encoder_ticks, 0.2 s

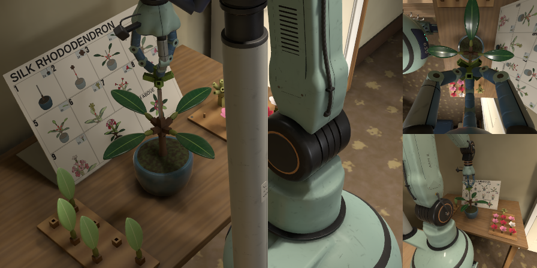R joints 5 -2 120 3 59 23, 346 -19 322, -3 4 -100, 87 -50 -5, 10, tips 0 -16 145, 12 6 145, -9 5 144. Torso joints 309. Base. Camera -371 667 1016, 49 -56 -66, -75 -66 0
2103,2021,3415,2082,2719,2315,10,0,-16,145,12,6,145,-9,5,144,309,0,0,2048

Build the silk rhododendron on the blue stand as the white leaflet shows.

2104,2026,3424,2083,2705,2313,0,1,0,136,-3,-9,133,2,-2,138,309,0,0,2048
